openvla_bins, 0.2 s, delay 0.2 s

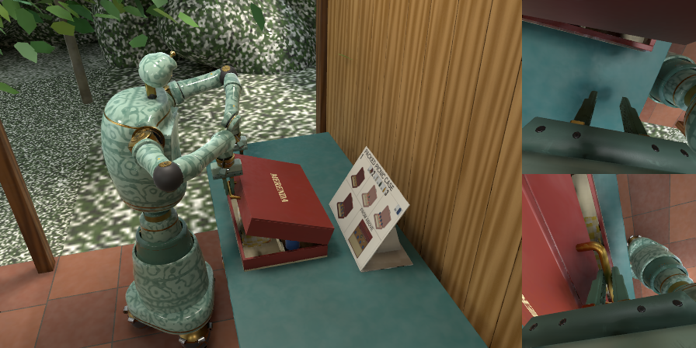R -118 64 1754, 8 85 52, -98 17 -13, 12. L -110 -47 2080, 7 85 52, -98 16 -12, 41. Base. Camera 1155, -6 -85 -52

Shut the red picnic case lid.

122 154 142 128 128 128 0 128 128 128 128 128 128 94 128 128 128
